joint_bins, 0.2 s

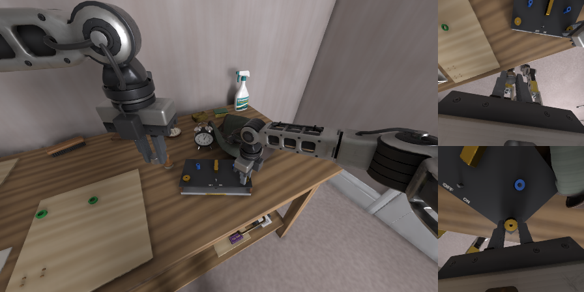R joints 80 15 -98 73 83 -77 0, 497 -51 854, 0 0 -100, 86 -52 0, 26. L joints 118 49 -99 121 -68 91 -109, 346 167 1087, 0 0 -100, -1 -100 0, 20. Torso joints 432. Base. Head 6 40. Camera 124 9 1314, 76 8 -64, 10 -99 0

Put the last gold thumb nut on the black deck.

128 128 129 128 128 127 217 0 128 128 128 127 129 129 128 0 127 128 128 128 128 128
